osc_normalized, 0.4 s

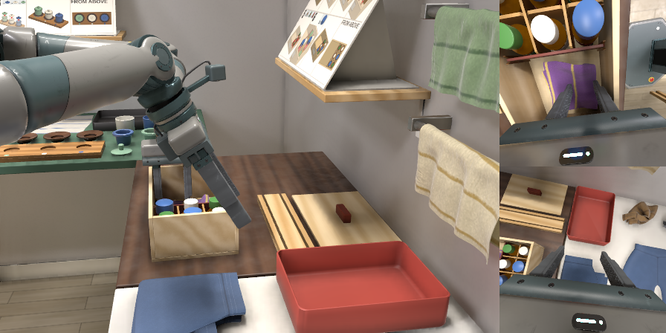R 594 -398 191, 50 0 -87, 0 -100 0, 90. L 508 -31 22, 0 0 -100, -100 0 0, 52. Base. Camera 476 -1122 532, 18 92 -35, 98 -19 0

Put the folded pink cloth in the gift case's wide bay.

[0.000, 0.000, 0.000, 0.000, 0.000, 0.000, -0.41, 0.005, 0.005, 0.150, -0.004, -0.006, -0.016, 0.24, 0.000, 0.000, 0.000]
